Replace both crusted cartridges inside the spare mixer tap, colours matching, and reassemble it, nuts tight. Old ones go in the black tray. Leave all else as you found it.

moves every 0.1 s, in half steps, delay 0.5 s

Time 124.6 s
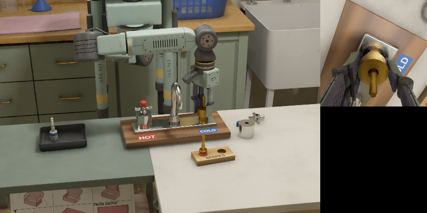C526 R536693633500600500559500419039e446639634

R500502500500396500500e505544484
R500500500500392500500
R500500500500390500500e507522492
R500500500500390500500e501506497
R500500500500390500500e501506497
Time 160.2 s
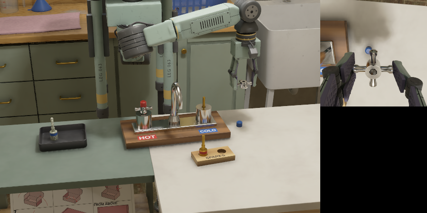C526 R567673643501600500598499518055e482633630

R450524481
R478524491
R492514497
hold
hold
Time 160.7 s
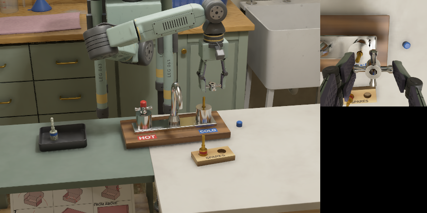C526 R540672635501600500598499518055e455635632

R500502500
R500506500
R500510500
R500514500
R500518500
R500522500
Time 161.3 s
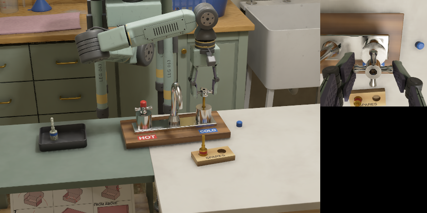C526 R536676633500600500598500518055e448638633

R500524500
R500526500
R500532500
R500534500
R500534500
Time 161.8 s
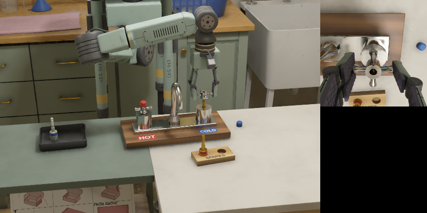C526 R536679633500600500598500518055e448639633

R499534498
hold
hold
R498508501
R498500501
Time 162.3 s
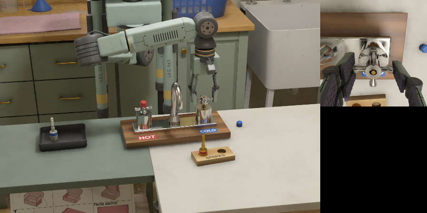C526 R536684634501600500598500518055e447641632

R498498501
hold
hold
R500498500501500502514
hold
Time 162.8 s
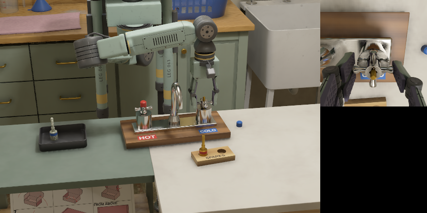C526 R536686633501600500598499518055e447642632

hold
hold
hold
hold
R500494500
R500482500
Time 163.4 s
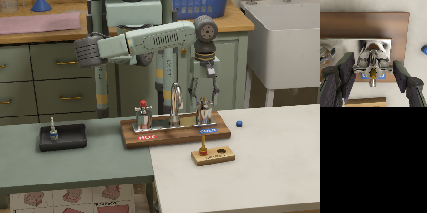C526 R536686633500600500598500518059e447642632

R500462500
R503444501
R522446504e529474499
R552460509e556476491
R577484514e577478487
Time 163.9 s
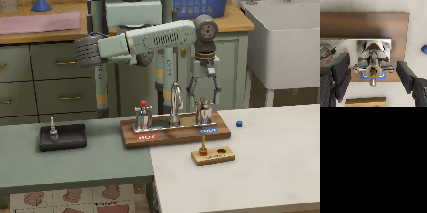C526 R536685633500600501598500518070e447642632

R591506518e586486487
R593526519e587498486
R585548517e577510487
R569570512e561524487
R549586508e539536484
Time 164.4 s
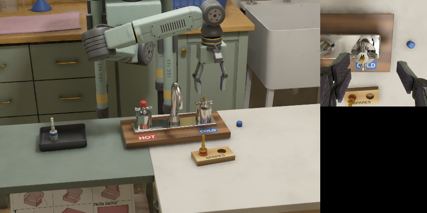C526 R543673635500600501598500519070e454636632

R527582504e519536485
R513568503e508530489
R504546503499500498500e499520494
R501520502e498512496
hold
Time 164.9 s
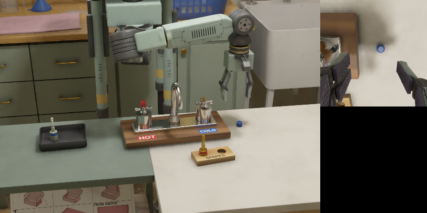C526 R565687639499600501598501519070e477638628

hold
hold
R500516500500500500464
R500530500
R503540501
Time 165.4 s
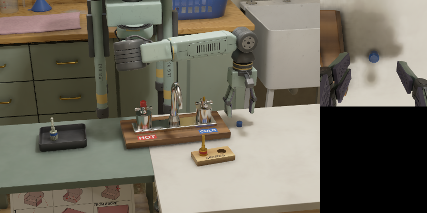C526 R567697639500600500598500518070e478643626

R503540501
R500534500
R500524500
R499512498
hold
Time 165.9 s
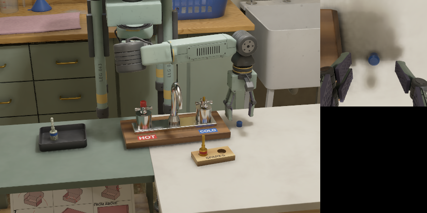C526 R567701639500600500598500518062e477644626

hold
hold
R498500501500500500475
hold
hold
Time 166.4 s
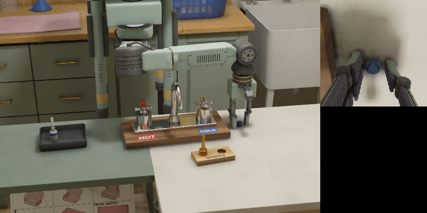C526 R567708639500600500598500518034e478647625

hold
hold
hold
hold
hold
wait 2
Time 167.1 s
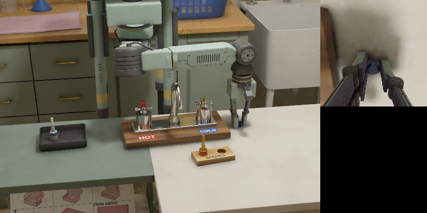C526 R567708639500600500598500518019e477647625

R500492500
R500474500
R500448500
R497422499
R493406499
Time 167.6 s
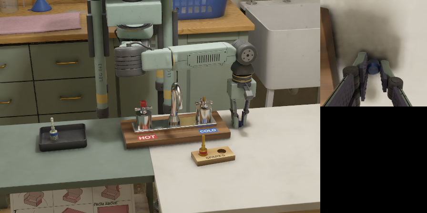C526 R567708639500600500598500518018e477647625

R483404498
R467408492
R447416489e455472514
R430432487e438484512
R417456484
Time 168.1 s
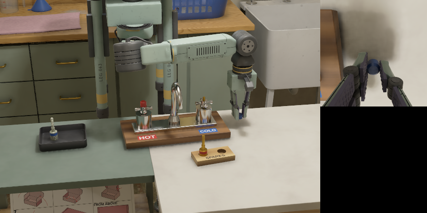C526 R567698639500600500598500518018e477642626

R408476480
R407496481
R425512485
R455524492
R482524496
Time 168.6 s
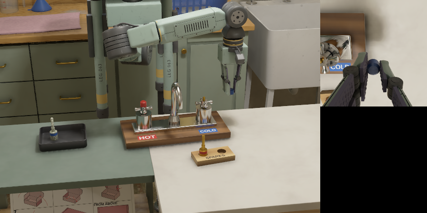C526 R556675637501600500598499518018e468634630

hold
hold
hold
R500504500
R500506500
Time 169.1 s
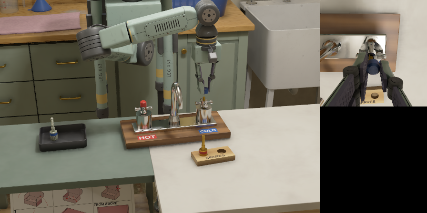C526 R536674634501600500598499518018e449636634

R500510500
R500512500
R500514500
R500516500
R500516500
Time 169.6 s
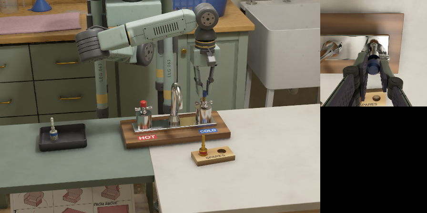C526 R536676633500600500598500518018e448637634

R500514500
R500516500
R500520500e499518494
R499526498e499518494
R499528498
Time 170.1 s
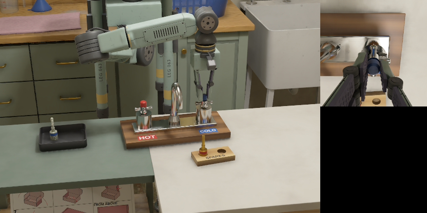C526 R536680633500600500598500518018e448639633

R499530498
R499528498
R499512498
R500498500
R498496501
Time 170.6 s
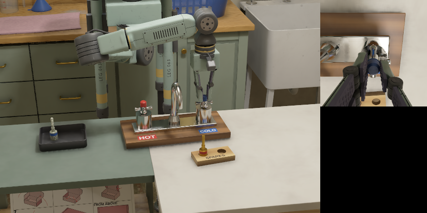C526 R536680634501600500598499518018e448640633

hold
hold
R500500500500500500500
hold
hold
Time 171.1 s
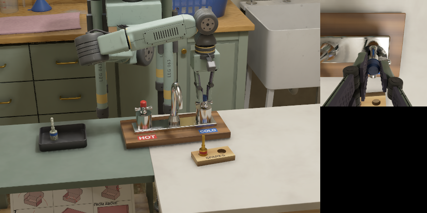C526 R536680633500600500598500518017e448640633

hold
R500500500501500502516
hold
hold
hold
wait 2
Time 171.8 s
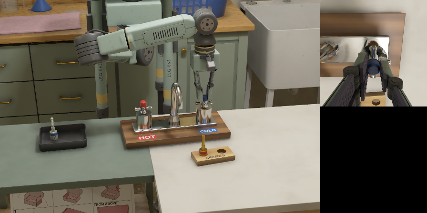C526 R536680633501600500598499518017e447640633

R500494500
R500478500
R494462505
R478452518
R455456535
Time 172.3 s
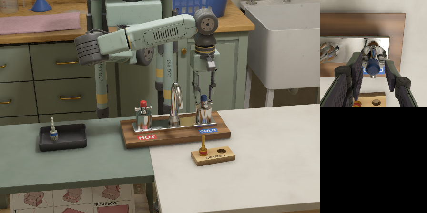C526 R536680633500600500598500518034e448640633

R433472553
R418490563
R408500561
R404502545501500502500e409506559
R403502512e405500574
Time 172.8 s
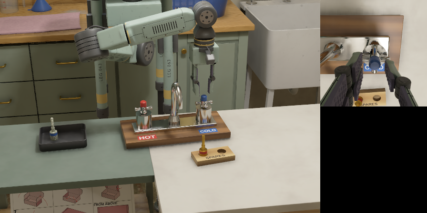C526 R534674635500600500598499518034e447636634

R409500473e417500575
R419500436e434504564
R432500416e457500547
R436502407e472496537
R443506417e480486535
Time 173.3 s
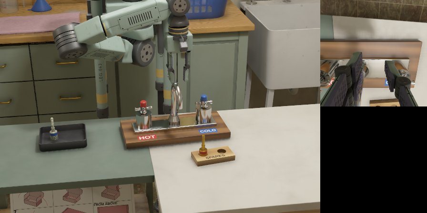C526 R513670649501600499598499518034e427637646

R457516434e487494523
R474520459
R487514480
hold
hold
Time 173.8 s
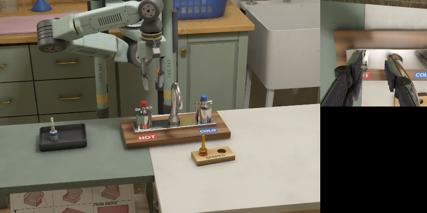C526 R493670634501600501598499518034e411637661

hold
R503518501
R503534501
R502536499
R500528500
